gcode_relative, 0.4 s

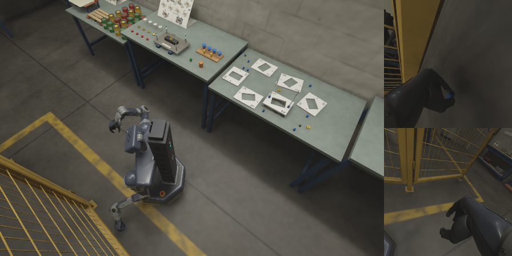R 367 -222 600, -5 17 -98, 97 26 0, 19, tips 15 23 125, 15 71 125, 7 44 74, -10 40 66, -21 39 60. L 261 476 46, -48 13 -87, -27 -96 0, 5, tips 15 -30 125, 16 -58 126, 6 -44 67, -10 -41 60, -21 -40 54. Base. Camera -390 631 2105, 5 -54 -84, -99 -10 0

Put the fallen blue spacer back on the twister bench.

T2 G91 G1 X-1.4 Y-43.2 Z48.8 A-1.5 B-4.3 C-2.3 S0.0
T2 M100 (middle) 0.1 -0.1 1.3
